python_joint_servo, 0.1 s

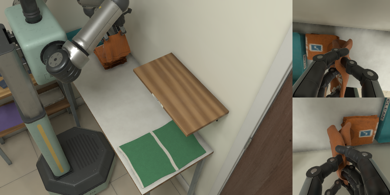R joints 115 -12 -105 104 -69 4 116, 416 139 1043, 27 5 -96, -1 100 5, 1, tips 0 -4 143, 23 -3 144, 0 14 148, -23 3 146. L joints 118 27 -119 113 -67 8 -97, 518 140 1040, 15 4 -99, 2 -100 -4, 4, tips 0 7 144, 23 6 143, 0 -14 147, -23 0 146. Torso joints 796. Base. Camera -76 -1093 2130, 33 53 -78, 85 -52 1
right.servo_j([2.015, -0.207, -1.833, 1.823, -1.205, 0.061, 2.032])
right.gripper.move(0.001)
right.move_thumb(0.000, -0.004, 0.143)
right.move_index(0.023, -0.003, 0.144)
right.move_middle(0.000, 0.014, 0.148)
right.move_ring(-0.023, 0.003, 0.146)
left.servo_j([2.056, 0.478, -2.085, 1.968, -1.173, 0.131, -1.689])
left.gripper.move(0.004)
left.move_thumb(0.000, 0.007, 0.144)
left.move_index(0.023, 0.006, 0.143)
left.move_middle(0.000, -0.014, 0.147)
left.move_ring(-0.023, 0.000, 0.146)
torso.move(0.796)
base.move(0.000, 0.000, 0.000)

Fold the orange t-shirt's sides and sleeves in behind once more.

right.servo_j([2.003, -0.230, -1.833, 1.791, -1.194, 0.051, 2.030])
right.gripper.move(0.000)
right.move_thumb(0.000, 0.005, 0.138)
right.move_middle(0.000, 0.003, 0.144)
right.move_ring(-0.023, -0.001, 0.144)
left.servo_j([2.068, 0.492, -2.114, 1.976, -1.168, 0.125, -1.706])
left.gripper.move(0.000)
left.move_thumb(0.000, -0.002, 0.139)
left.move_index(0.023, 0.007, 0.143)
left.move_middle(0.000, -0.004, 0.144)
left.move_ring(-0.023, 0.003, 0.144)
